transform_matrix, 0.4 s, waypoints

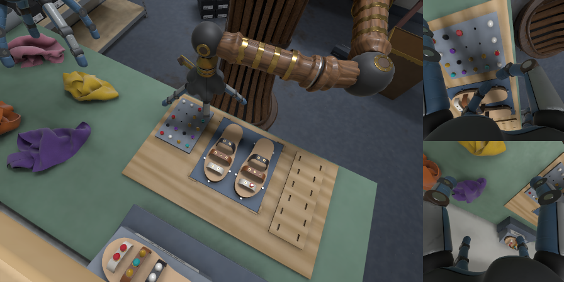R 555 -608 350, 28 1 -96, 47 87 14, 195, tips 0 -110 179, 109 0 179, 0 109 179, -109 0 179. L 508 -218 108, 0 0 -100, -98 -19 0, 21, tips 0 21 163, 146 0 158, 0 -20 162, -146 0 158. Camera 945 -174 743, -42 0 -91, -13 99 6
right matrix: -0.837 0.471 0.278 0.555 0.492 0.871 0.008 -0.608 -0.238 0.144 -0.960 0.350; gripper: 0.195; thumb: 0.000 -0.110 0.179; index: 0.109 0.000 0.179; middle: 0.000 0.109 0.179; ring: -0.109 0.000 0.179
left matrix: 0.190 -0.982 -0.001 0.508 -0.982 -0.190 0.003 -0.218 -0.003 0.000 -1.000 0.108; gripper: 0.021; thumb: 0.000 0.021 0.163; index: 0.146 0.000 0.158; middle: 0.000 -0.020 0.162; ring: -0.146 0.000 0.158

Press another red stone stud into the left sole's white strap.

left matrix: 0.134 -0.991 -0.004 0.478 -0.991 -0.134 0.004 -0.240 -0.005 0.004 -1.000 0.075
